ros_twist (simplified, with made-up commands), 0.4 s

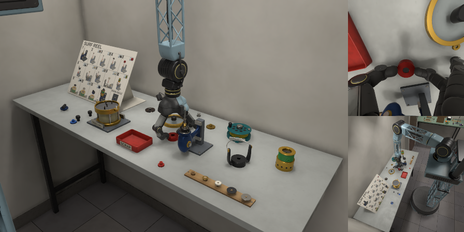R 602 -160 15, -1 0 -100, 96 -29 -1, 38, tips 0 -32 158, 30 113 166, 0 30 160, -30 114 166. Base. Camera -221 -830 619, 70 56 -44, 63 -78 0

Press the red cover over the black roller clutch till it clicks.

twist: {linear: {x: 0.000, y: 0.000, z: 0.044}, angular: {x: 0.00, y: 0.00, z: -0.02}}
gripper: {position: 0.022}
thumb: {thumb_x: 0.000, thumb_y: 0.000, thumb_z: 0.000}
index: {index_x: 0.000, index_y: -0.018, index_z: 0.010}
middle: {middle_x: 0.000, middle_y: 0.000, middle_z: 0.000}
ring: {ring_x: 0.000, ring_y: -0.013, ring_z: 0.006}
cmd_vel: {linear: {x: 0.000, y: 0.000}, angular: {z: 0.000}}
